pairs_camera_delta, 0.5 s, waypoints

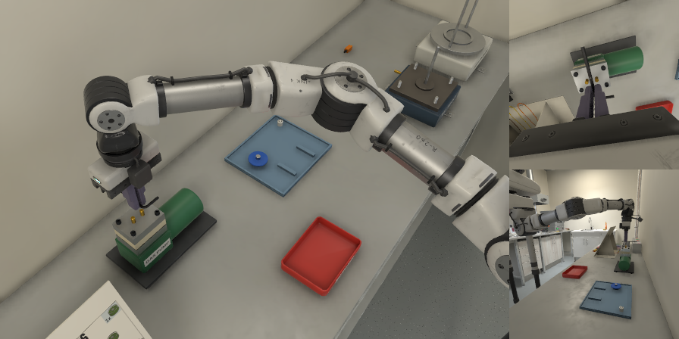R -212 54 853, -1 66 75, 63 -58 52, 5. Base. Camera 866, 3 -66 -75

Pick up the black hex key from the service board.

position x=+19 y=+42 z=+13 rotation rx=+0.3 ry=-0.3 rz=+0.3 grip=-4 | base forward=+0 left=+0 turn_left=+0.0
